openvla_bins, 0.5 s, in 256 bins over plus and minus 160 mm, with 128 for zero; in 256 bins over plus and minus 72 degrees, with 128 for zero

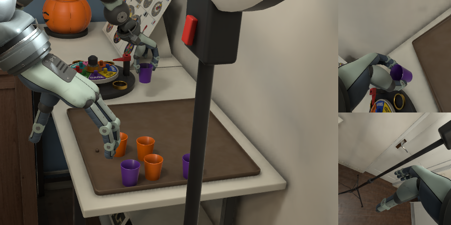R -121 34 708, -6 89 44, 99 10 -6, 81, tips 13 -10 103, 18 89 104, 3 90 105, -11 90 102. L -69 -130 1614, -6 89 44, -76 25 -61, 36, tips 13 -15 104, 20 -63 106, 5 -64 105, -8 -35 48. Base. Camera 707, 6 -90 -44

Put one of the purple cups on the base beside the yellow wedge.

128 128 128 128 128 128 255 128 128 128 128 128 128 128 128 128 128 128 128 74 122 171 128 128 128 67 128 128 128 128 128 128 128 128 128 128 128 128 128 128 128
